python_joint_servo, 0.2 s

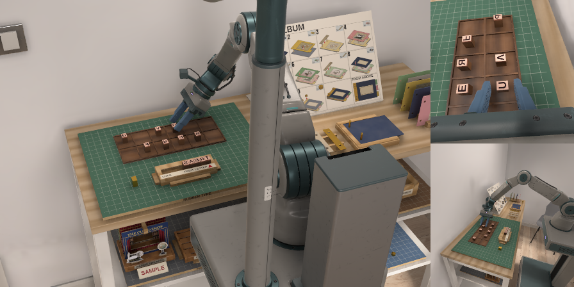R joints 7 62 5 77 47 57 53, 668 109 865, -1 67 -74, 100 1 -1, 38. Torso joints 570. Base. Camera -822 492 1932, 76 -26 -60, -33 -94 -1
arm.servo_j([0.115, 1.074, 0.082, 1.346, 0.818, 0.987, 0.931])
arm.gripper.move(0.038)
torso.move(0.570)
base.move(0.000, 0.000, 0.000)

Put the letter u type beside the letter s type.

arm.servo_j([0.115, 1.077, 0.083, 1.345, 0.819, 0.983, 0.928])
